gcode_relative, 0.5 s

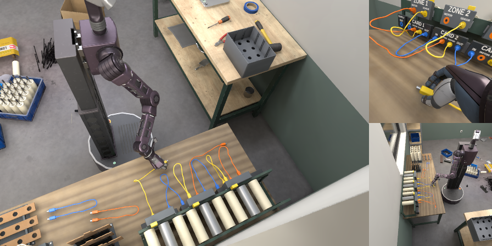R 243 -462 765, 39 15 -91, 36 -93 0, 21, tips 12 23 105, 20 56 106, 5 56 105, -8 34 56, -18 33 50. Base. Camera 103 -992 2232, 19 45 -87, 96 -26 8

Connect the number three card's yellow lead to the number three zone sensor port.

G91 G1 X0.3 Y0.2 Z0.0 A0.0 B0.0 C0.0 S0.0
M100 (thumb) 0.3 5.0 -0.4
M100 (index) 0.1 -8.5 0.2
M100 (middle) -0.1 -8.1 -0.5
